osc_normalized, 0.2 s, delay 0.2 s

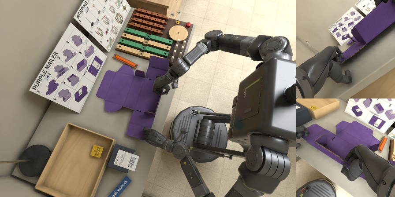R 427 -24 74, -21 31 -92, 97 16 -17, 0, tips 18 36 106, 19 51 108, 6 46 63, -11 44 56, -22 42 51. L 430 206 19, 49 -10 -86, -85 18 -50, 29, tips 16 -16 107, 16 -77 108, 6 -43 74, -10 -40 66, -21 -39 60. Base. Camera 400 316 999, 9 -30 -95, -95 -30 0

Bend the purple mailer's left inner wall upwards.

[0.002, 0.000, -0.001, 0.000, 0.000, 0.000, 1.00, 0.000, 0.000, 0.000, 0.000, 0.000, 0.000, 0.000, 0.000, 0.000, 0.000, 0.000, 0.000, 0.000, 0.000, 0.000, 0.105, -0.003, -0.007, -0.001, 0.000, -0.011, 0.41, 0.000, 0.000, 0.000, 0.000, 0.000, 0.000, 0.000, 0.000, 0.000, 0.000, 0.000, 0.000, 0.000, 0.000, 0.000, 0.000, 0.000, 0.000]
